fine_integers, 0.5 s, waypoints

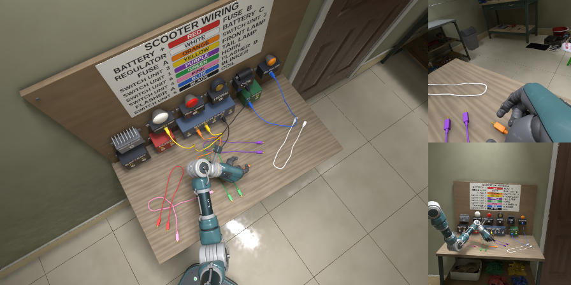R 191 -685 75, -7 -71 -70, -99 14 -4, 22, tips 15 21 124, 15 73 125, 6 44 74, -10 40 66, -22 39 60. Base. Camera 144 -379 1127, 17 -29 -94, -87 -49 0
19069,-68463,7517,16075,-18720,7175,2179,1459,2144,12419,1506,7283,12545,634,4364,7376,-1000,3990,6572,-2154,3914,5992,0,0,0

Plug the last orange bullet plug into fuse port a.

18383,-68578,5471,15563,-18900,6882,2186,1472,2115,12400,1496,7235,12539,630,4375,7398,-1003,3993,6586,-2132,3914,5994,10,8,1
